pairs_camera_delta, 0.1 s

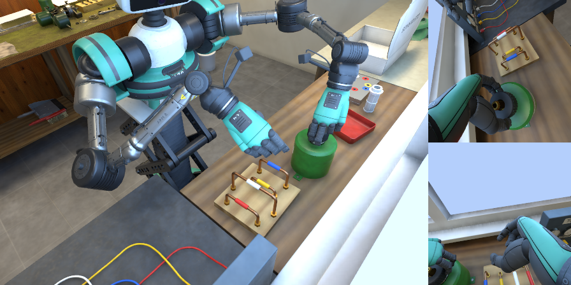R 145 -2 625, 67 35 66, 36 63 -69, 16, tips 15 25 124, 16 70 125, 6 43 75, -10 41 66, -21 39 59. L 299 -35 792, 19 53 83, 46 -79 40, 54, tips 14 -11 124, 23 -80 125, 6 -79 125, -10 -41 57, -22 -41 52. Base. Camera 1544, -6 -72 -69

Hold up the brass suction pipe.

R: position x=-1 y=+0 z=+0 thumb thumb_x=+0 thumb_y=+0 thumb_z=+0 index index_x=+0 index_y=+0 index_z=+0 middle middle_x=+0 middle_y=+0 middle_z=+0 ring ring_x=+0 ring_y=+0 ring_z=+0 little little_x=+0 little_y=+0 little_z=+0 | L: position x=-3 y=-1 z=-1 rotation rx=-2.2 ry=-21.7 rz=-21.4 grip=-15 thumb thumb_x=+4 thumb_y=-28 thumb_z=-5 index index_x=-1 index_y=+13 index_z=-1 middle middle_x=+0 middle_y=+11 middle_z=-2 ring ring_x=-1 ring_y=-1 ring_z=+0 little little_x=+0 little_y=-1 little_z=+0 | base forward=+0 left=+0 turn_left=+0.0
